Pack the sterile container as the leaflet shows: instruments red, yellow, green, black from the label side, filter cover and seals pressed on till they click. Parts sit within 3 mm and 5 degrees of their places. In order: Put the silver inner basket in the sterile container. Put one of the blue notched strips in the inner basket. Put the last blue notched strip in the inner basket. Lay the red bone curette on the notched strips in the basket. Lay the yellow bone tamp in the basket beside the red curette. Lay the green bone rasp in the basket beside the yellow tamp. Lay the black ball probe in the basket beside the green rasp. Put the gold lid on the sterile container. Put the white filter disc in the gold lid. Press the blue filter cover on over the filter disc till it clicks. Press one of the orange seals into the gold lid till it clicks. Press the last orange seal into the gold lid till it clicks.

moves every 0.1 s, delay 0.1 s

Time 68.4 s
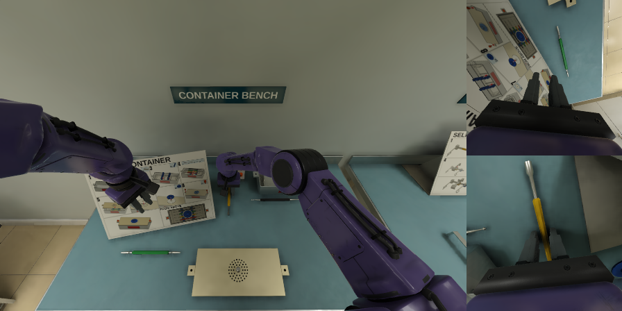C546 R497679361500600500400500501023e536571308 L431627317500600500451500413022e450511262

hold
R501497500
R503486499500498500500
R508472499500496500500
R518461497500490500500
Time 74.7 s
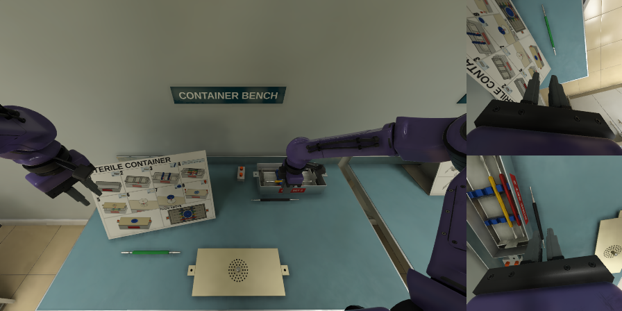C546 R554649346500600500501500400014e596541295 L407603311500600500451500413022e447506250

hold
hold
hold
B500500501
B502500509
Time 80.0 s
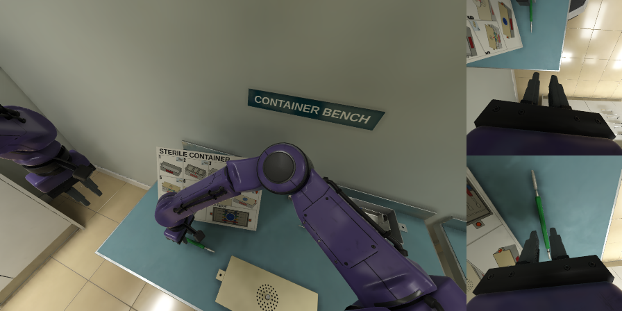C546 R458668308500600500464500407024e527565303 L407603311500600500451500413022e447506250

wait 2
R501509501e503511503
R502518501500501500500e504521505
R502525501e506529506
R501526500e505531505
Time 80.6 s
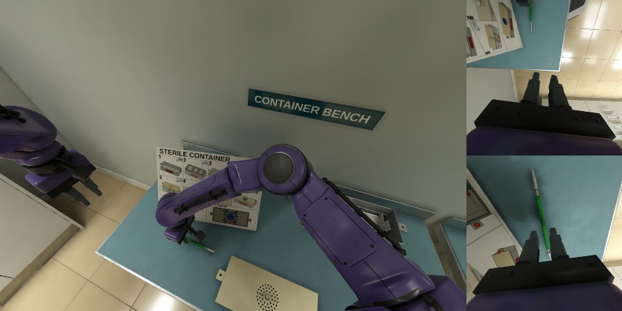C546 R458670308500600500464500407024e527567304 L407603311500600500451500413022e447506250

R500523500e505529503
R500519499e504524502
R500512500e503515501
Re500507500
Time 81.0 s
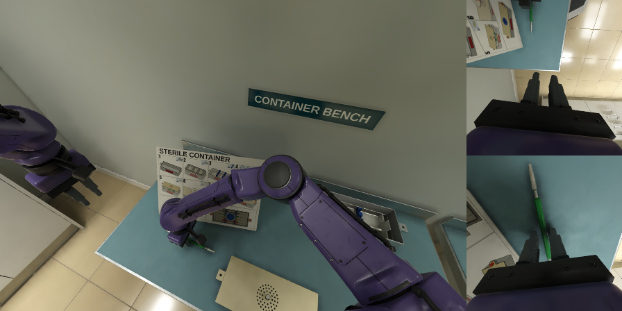C546 R459677308500600500463500407024e529576305 L407603311500600500451500413022e447506250

hold
hold
hold
hold
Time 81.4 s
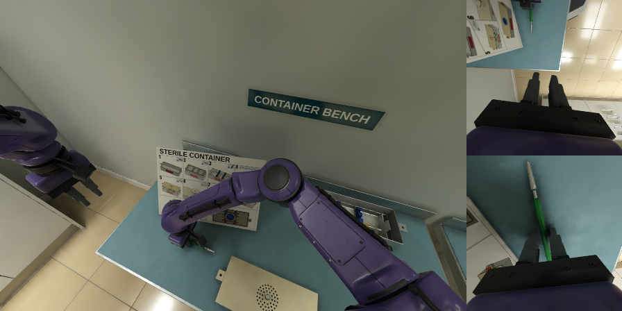C546 R459679308500600500463500407024e529578305 L407603311500600500451500413022e447506250

R500500500500500500476
hold
hold
hold
R500492500
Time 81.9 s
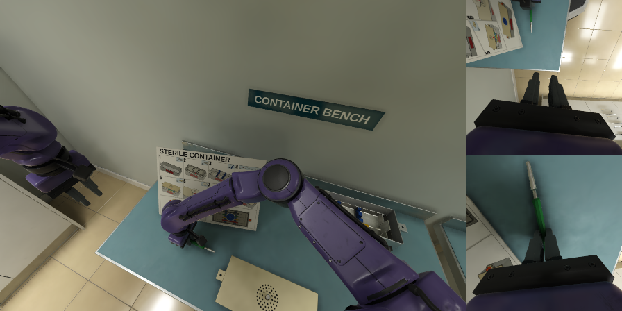C546 R458679308500600500463500407010e529578305 L407603311500600500451500413022e447506250

R500477500
R501458500
R501441500e514461504
R503431500499501500500e518458504
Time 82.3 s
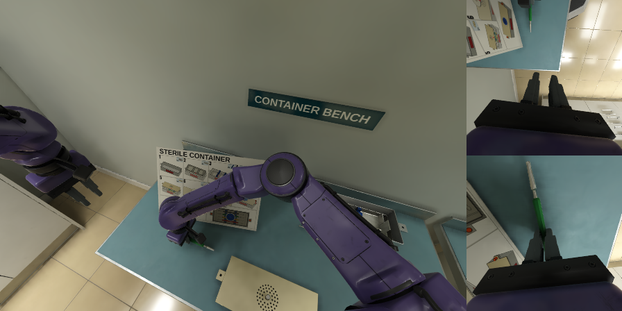C546 R459671308500600500463500407010e530574305 L407603311500600500451500413022e447506250

R506426499499503500500e521455502
R514426499499507500500e526451500
R523428500500512500500e531450498
R532438500500517499500
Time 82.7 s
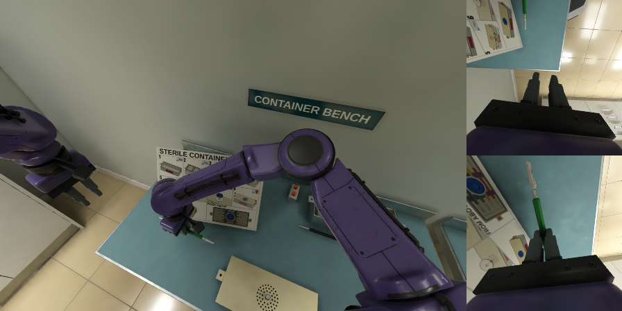C546 R461649308499600500459500409010e536560307 L407603311500600500451500413022e447506250

R540452499500521499500
R546469499499524499500
R549483499499526500500e542472495
R551493499499527500500e541477494
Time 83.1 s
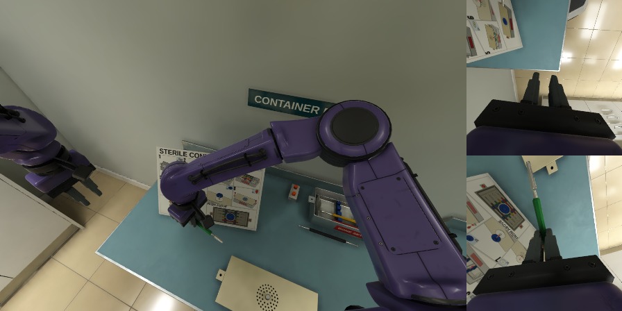C546 R473634308500600500440500420010e548545305 L407603311500600500451500413022e447506250

R551498500499527500500e541481493
R551500500500527499500e539482491
R550500499500527499500
R550500499500527499500
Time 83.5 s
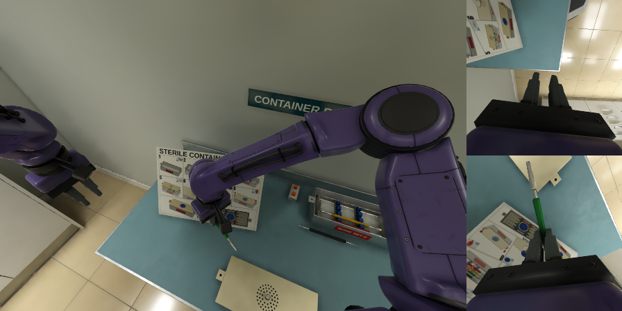C546 R489633308499600500419500441010e561538303 L407603311500600500451500413022e447506250

R550500499500527500500
R550500499499527500500e539486484
R550500500499527500500e539489483
R550500500499526499500e539491482
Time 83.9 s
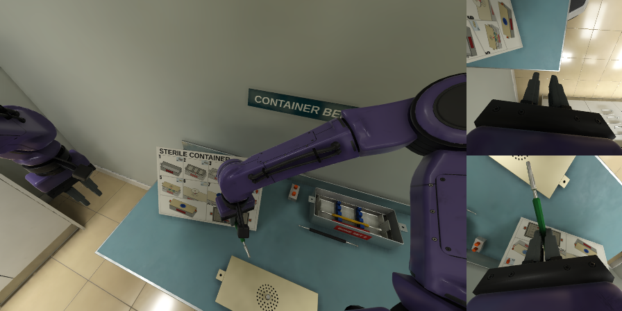C546 R505633308499600500406499467010e573533298 L407603311500600500451500413022e447506250

R550501501500526499500e537491480
R549501501500526499500e536492479
R549502502500527499500e536494478
R549503503500527500500
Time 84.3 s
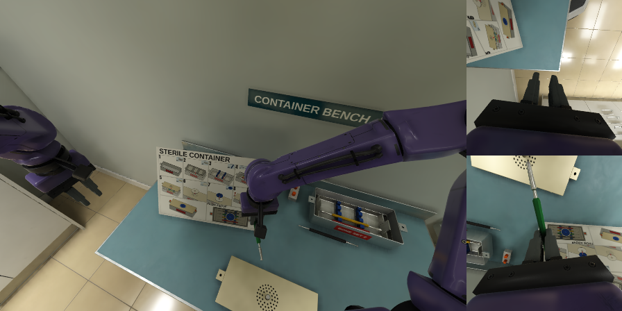C546 R520633308499600500400499495010e585530292 L407603311500600500451500413022e447506250

R549504504500526500500
R549505504500526499500
R549506505500526499500e531501476
R549506506500527499500e530504476
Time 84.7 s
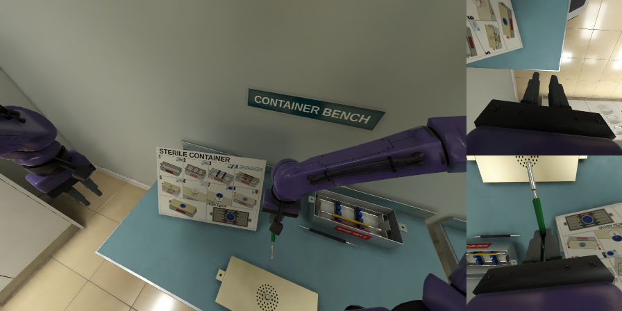C546 R535635309499600500403499524010e597529285 L407603311500600500451500413022e447506250

R549507507500527499500e530506476
R549508509500527499500
R549510510500526499500
R549510511500526499500e521506479
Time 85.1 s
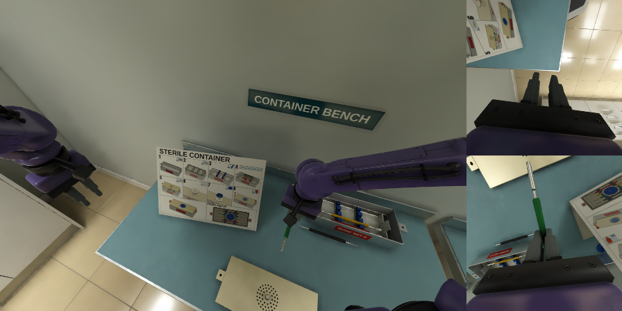C546 R551637312499600500414499551010e606531277 L407603311500600500451500413022e447506250

R549511511500526499500e519507480
R549511512500527499500e517507482
R549513513500527499500e514506485
R549513514500527499500e511506488
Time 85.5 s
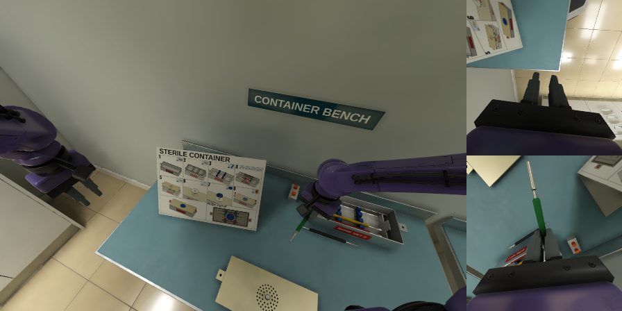C546 R566640315499600500432500573010e613533270 L407603311500600500451500413022e447506250

R549514515500526499500e509506491
R549514515500526499500e508506493
R549514515500526499500e507506495
R549514514500527499500e507507497
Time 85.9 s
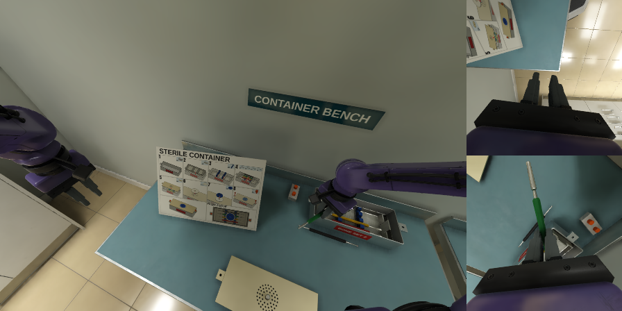C546 R581645319499600500456500590010e617535267 L407603311500600500451500413022e447506250

R548514514500527499500e507508499
R548514514500527499500e506509500
R548515514500526500500e506510502
R548515514501526500500e506512503
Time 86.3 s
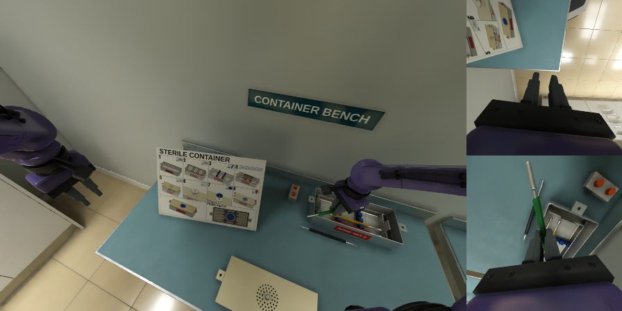C546 R596650324500600499484501599010e619538266 L407603311500600500451500413022e447506250

R548514514501526500500e506513504
R547514514500526499500e506514505
R547514514500526499500e506516506
R543513513500524499500
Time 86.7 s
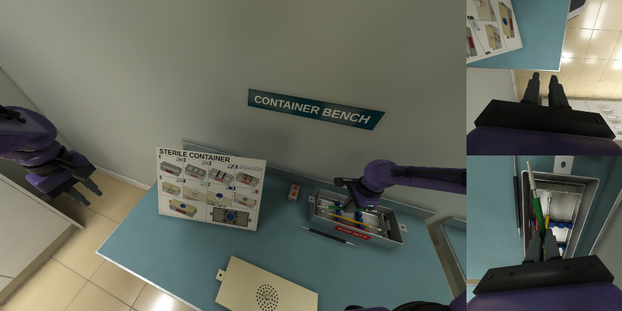C546 R611654328499600500513500599010e621542267 L407603311500600500451500413022e447506250

R537511511500520499500
R526508508500515500500
R515504505
hold
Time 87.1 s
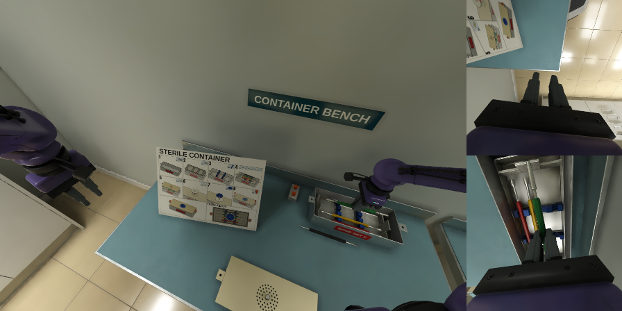C546 R622658332500600499534501594010e622547269 L407603311500600500451500413022e447506250

hold
hold
hold
R500513499501500499500
R499527499e502515509
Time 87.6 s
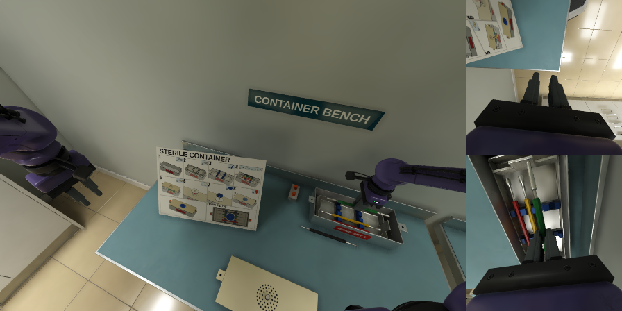C546 R623658332500600500536500593010e623547270 L407603311500600500451500413022e447506250

R499536499e502521513
R500537500e502523513
R500532501e500518512
R500525500e500516510
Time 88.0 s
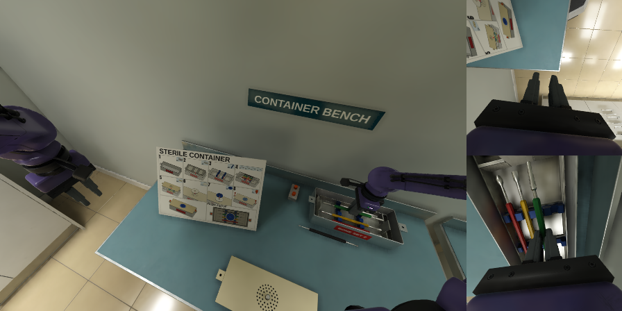C546 R623668332500600500536500593010e623552273 L407603311500600500451500413022e447506250

R500516500e500510506
Re500505503
hold
hold
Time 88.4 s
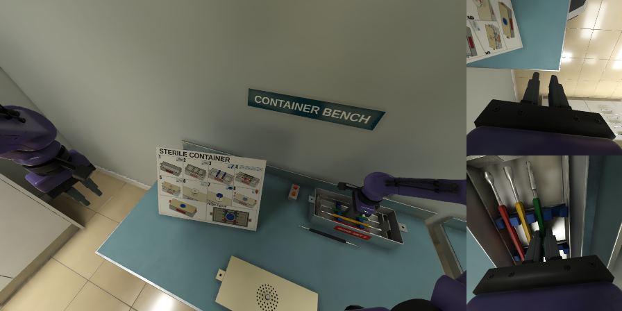C546 R623674332500600501536499593010e623556276 L407603311500600500451500413022e447506250

hold
R500500499500501500510
R500500500500501500504
hold
R499499500
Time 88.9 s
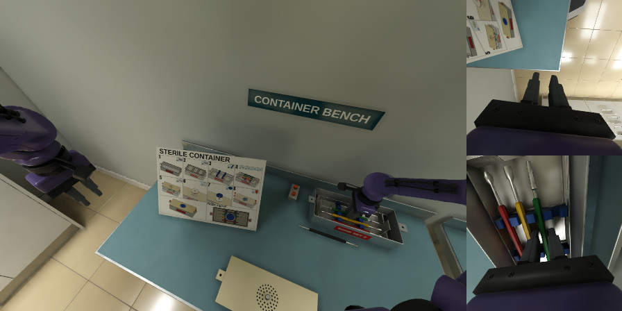C546 R623674332500600501536499593019e623557276 L407603311500600500451500413022e447506250

R499497500
R500486500
R500471500e501484488
R500453500e501474480
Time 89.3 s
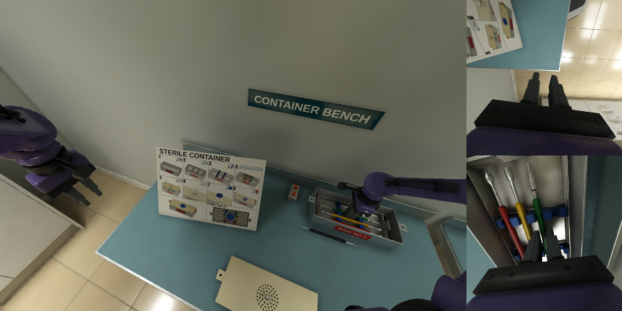C546 R623673332500600501537499593014e623556275 L407603311500600500451500413022e447506250

R499441499e498467476
R494437495e493460475
R488439491499499500500e483452481
R474450482e470445488
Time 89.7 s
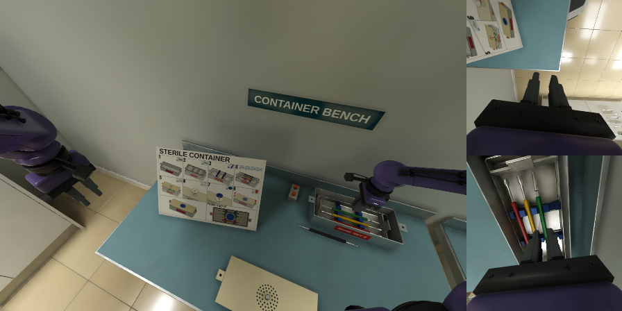C546 R623657332500600501537499593014e622546269 L407603311500600500451500413022e447506250

R461463473e458441495
R450480465e451445502
R446495461e454457505
R448515462
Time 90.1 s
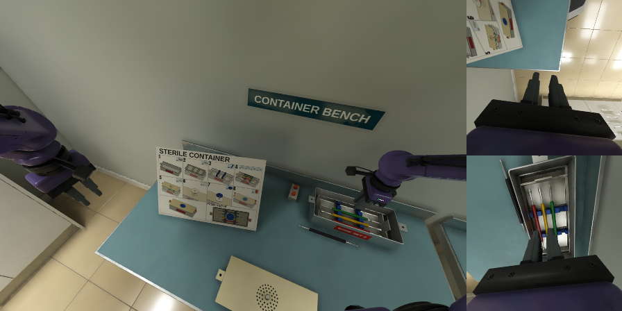C546 R613643326501600501535499593014e612529266 L407603311500600500451500413022e447506250

R455533466
R466549475
R476557483
R485555490
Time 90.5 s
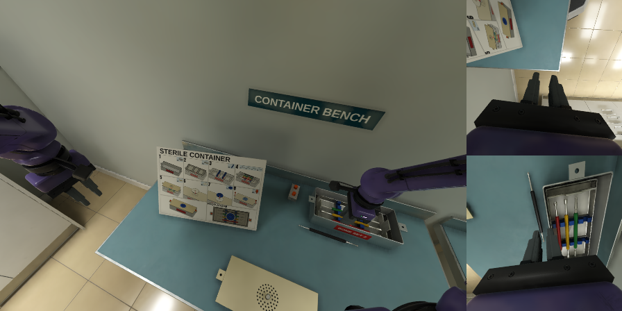C546 R598651315501600500536499593014e600523274 L407603311500600500451500413022e447506250

R492546494500499501500
R496529497
R498515498
hold
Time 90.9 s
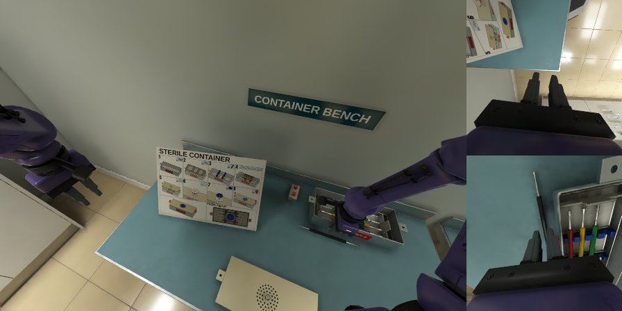C546 R594666312500600500535500594014e596531287 L407603311500600500451500413022e447506250

hold
hold
hold
R502509501500501500510
R502518501
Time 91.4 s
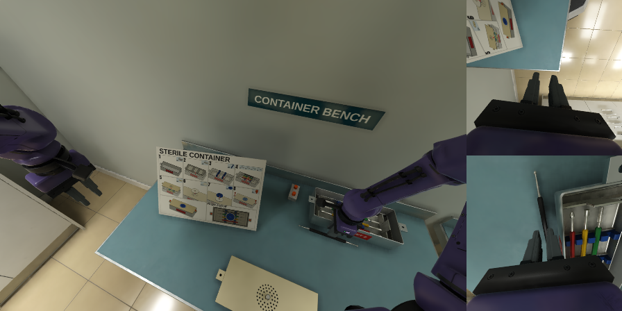C546 R594668312500600500535500594014e596532288 L407603311500600500451500413022e447506250

R502525501
R502526501
R501523501
R500518501
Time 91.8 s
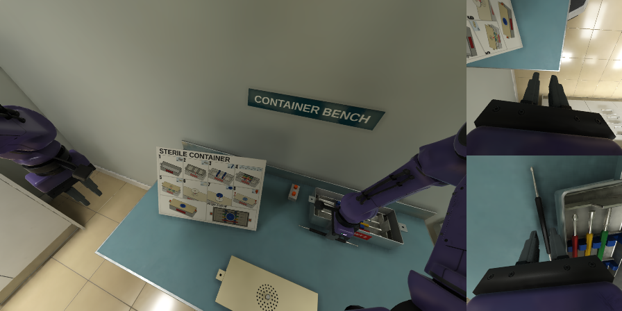C546 R594674312500600500536500593024e595537293 L407603311500600500451500413022e447506250

R500512500
hold
hold
hold
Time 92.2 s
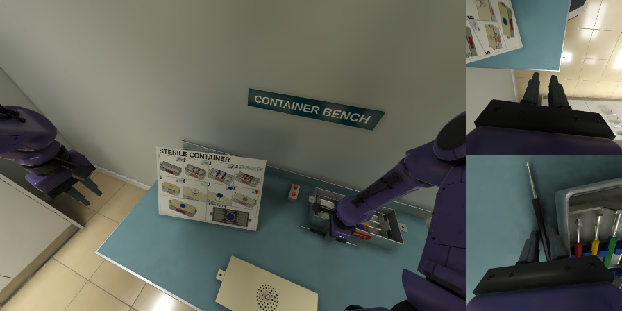C546 R595679313500600500536500593024e594541296 L407603311500600500451500413022e447506250

hold
R500500499500501500476
hold
hold
hold
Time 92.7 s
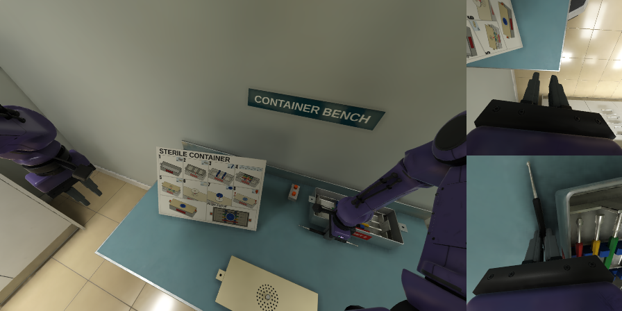C546 R595679313500600500536500593010e594542296 L407603311500600500451500413022e447506250

R500497500
R500487500e505489490
R500473501e508478480
R500457500e511466467
